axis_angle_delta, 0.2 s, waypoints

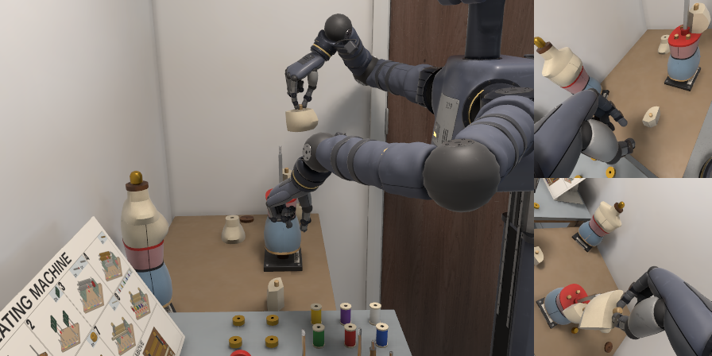R 433 -253 461, 8 -19 -98, 90 43 -1, 2, tips 15 34 124, 16 57 126, 7 45 63, -10 43 56, -22 42 51. L 460 121 263, -15 -21 -97, -82 57 0, 10, tips 14 -29 124, 15 -65 126, 6 -44 74, -10 -40 66, -21 -39 60. Base. Camera 488 1152 680, 3 -96 -29, -100 -2 -3

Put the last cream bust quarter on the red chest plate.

right position: 0.2 2.2 -2.4; rotation: 0.02 -0.02 1.00 9.6; gripper: 0.0; thumb: 0.1 0.6 -0.2; index: 0.1 -0.5 -0.2; middle: 0.0 0.0 0.0; ring: 0.0 0.0 0.0; little: 0.0 0.0 0.0
left position: 0.0 0.0 0.0; gripper: 1.0; thumb: 0.0 0.0 0.0; index: 0.0 0.0 0.0; middle: 0.0 0.0 0.0; ring: 0.0 0.0 0.0; little: -0.1 0.0 -0.1
base: 0.0 0.0 0.0
